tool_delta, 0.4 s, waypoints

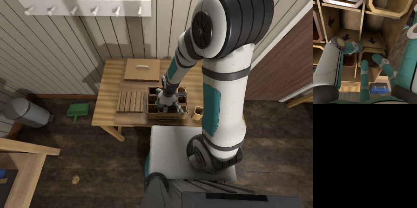R 58 783 353, -4 100 -5, -71 -6 -70, 33, tips 0 -23 144, 112 -36 130, 15 20 147, -16 20 147, -111 -36 130. Base. Camera 902, 0 91 42, 100 0 0

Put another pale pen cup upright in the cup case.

R501501481499500500507t500488506i500500500m499499500r501500500l500500500 B500500500
